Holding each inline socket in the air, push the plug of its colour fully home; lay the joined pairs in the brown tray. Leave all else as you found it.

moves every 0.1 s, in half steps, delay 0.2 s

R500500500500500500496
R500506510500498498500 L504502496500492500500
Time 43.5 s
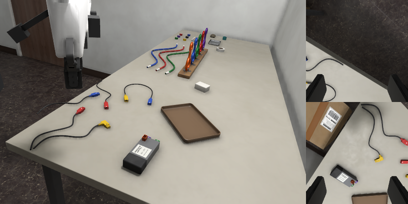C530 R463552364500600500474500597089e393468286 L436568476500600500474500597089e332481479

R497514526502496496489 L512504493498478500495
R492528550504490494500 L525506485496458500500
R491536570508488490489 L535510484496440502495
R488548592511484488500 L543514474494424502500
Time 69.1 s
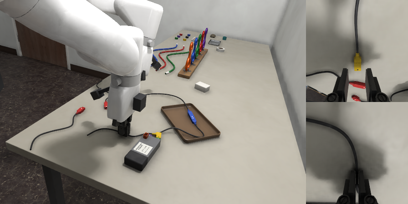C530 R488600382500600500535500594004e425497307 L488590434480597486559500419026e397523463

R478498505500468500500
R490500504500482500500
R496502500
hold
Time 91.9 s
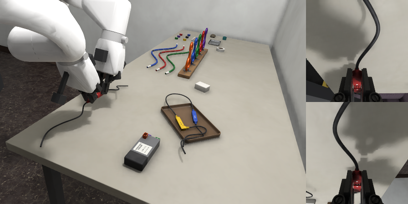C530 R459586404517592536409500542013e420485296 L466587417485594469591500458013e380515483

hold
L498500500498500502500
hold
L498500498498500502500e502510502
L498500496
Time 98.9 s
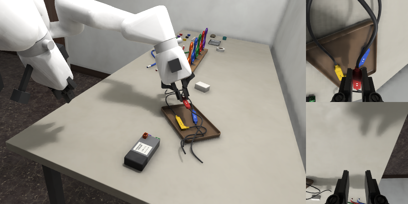C530 R447576385516592536409500542024e405472280 L535586415544586472590460518013e404534447

hold
hold
hold
L500512500
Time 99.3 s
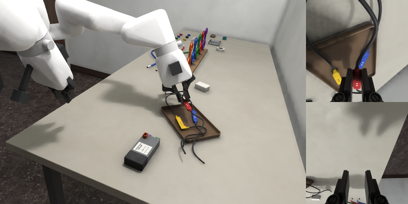C530 R447576385516592536409500542024e405472279 L535587415544586473590460518013e404535447

L500526500
L500536500
L500534500
L502526500
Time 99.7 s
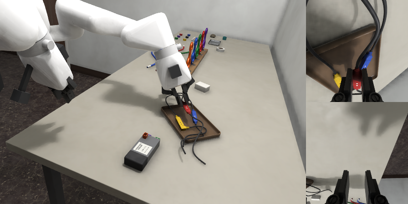C530 R447576385516592536409500542024e405472279 L535592415544586473590460518013e404537446

L500524500
L500514500
L500502502500500500510
hold
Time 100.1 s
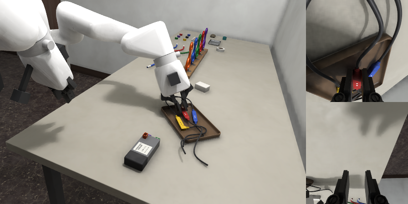C530 R447576385516592536409500542024e405472279 L535596415544586473590460518013e404539446

hold
hold
hold
hold
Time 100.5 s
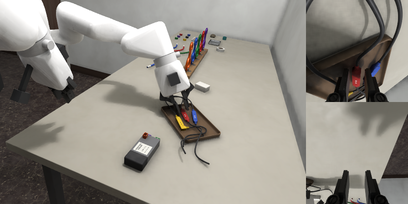C530 R447576385516592536409500542024e405472279 L535596415544586472590460518023e404539446

hold
hold
L500498500
L500484500
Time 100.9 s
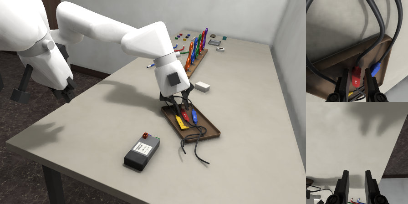C530 R447576385516592536409500542024e405472279 L535596415544586472590460518023e404539446

L500466500500500500503
L496446502
L484438501500500500516
L462434502
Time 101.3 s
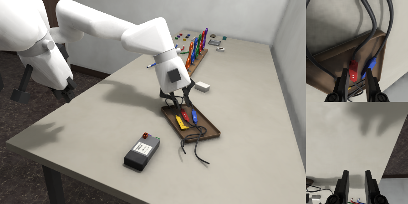C530 R447576385516592536409500542024e405472280 L535590415544586472590460518026e404536447

L442434505498500500520
L436442507
L438452505500500502510
L452462500e468466543
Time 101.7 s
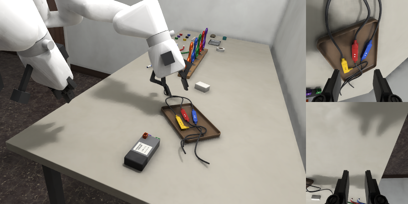C530 R447576385516592536409500542024e405472279 L525577416545585473589459519054e397523462

L468472501e479480527
L484490503
hold
hold
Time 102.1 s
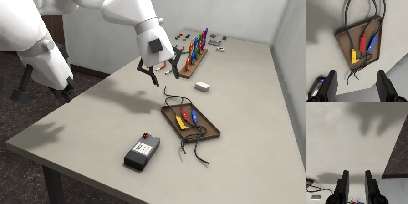C530 R447576385516592536409500542024e405472279 L518571417544585473589460519060e392517469

hold
hold
hold
hold
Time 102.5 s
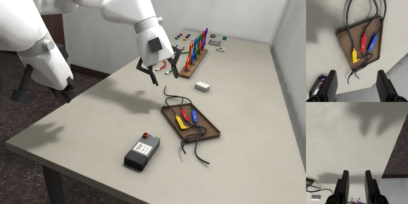C530 R447576385516592536409500542024e405472280 L518571417544586473590460519060e392517469

hold
hold
hold
hold
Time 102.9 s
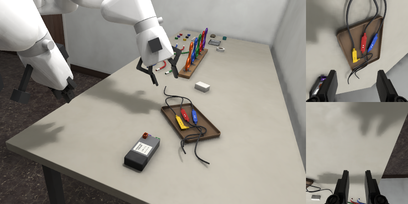C530 R447576385516592536409500542024e405472280 L518571417544586473590460519060e392517469

hold
hold
hold
hold
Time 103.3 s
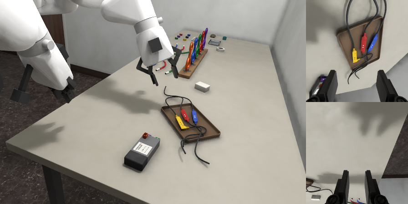C530 R447576385516592536409500542024e405472280 L518571417544586473590460519060e392517469

done
